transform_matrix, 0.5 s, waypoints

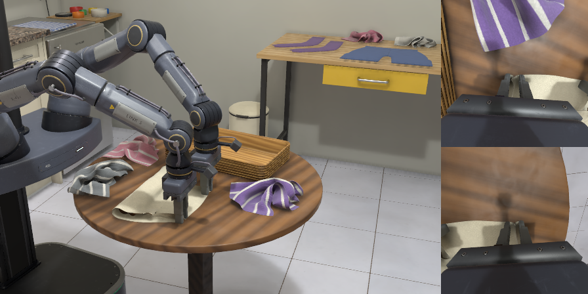R 627 -79 13, 0 0 -100, 13 -99 0, 18. L 613 90 13, 0 0 -100, 9 -100 0, 18. Camera 1275 -1134 731, -42 82 -39, 89 45 0
right matrix: 0.992 0.129 -0.001 0.627 0.129 -0.992 0.001 -0.079 -0.001 -0.002 -1.000 0.013; gripper: 0.018
left matrix: 0.996 0.090 0.004 0.613 0.090 -0.996 0.000 0.090 0.004 0.000 -1.000 0.013; gripper: 0.018

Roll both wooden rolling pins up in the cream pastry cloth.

right matrix: 0.992 0.129 0.000 0.625 0.129 -0.992 0.001 -0.073 0.001 -0.001 -1.000 0.010; gripper: 0.013
left matrix: 0.996 0.090 0.002 0.613 0.090 -0.996 0.000 0.085 0.002 0.000 -1.000 0.012; gripper: 0.013
